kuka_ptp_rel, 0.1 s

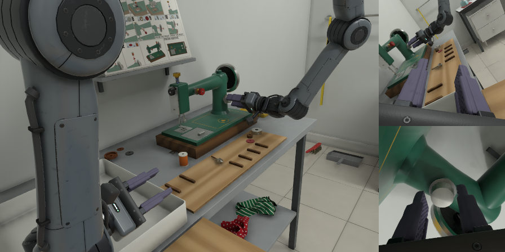R joints -8 27 -49 61 59 23 97, 420 -320 117, 100 0 -1, 0 71 71, 40. L joints 2 51 -84 49 61 93 -156, 153 328 145, 1 -100 0, -72 -1 -69, 38. Torso joints 612. Base. Camera -226 606 449, 66 -66 -36, -73 -68 -7

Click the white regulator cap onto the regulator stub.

R: PTP_REL {A1 -0.18, A2 0.02, A3 -0.01, A4 0.13, A5 0.12, A6 0.04, A7 -0.04}
